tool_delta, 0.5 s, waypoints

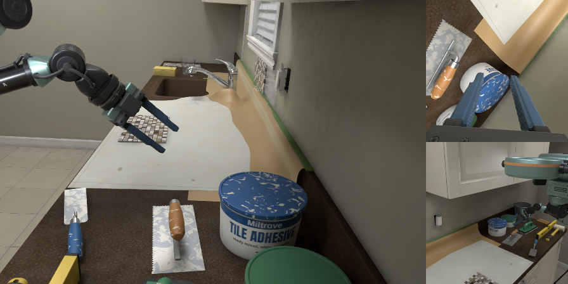R -87 270 694, 69 66 28, 45 -70 55, 45. Camera 467, 2 37 93, 100 -6 0

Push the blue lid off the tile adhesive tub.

R440455555464464547500
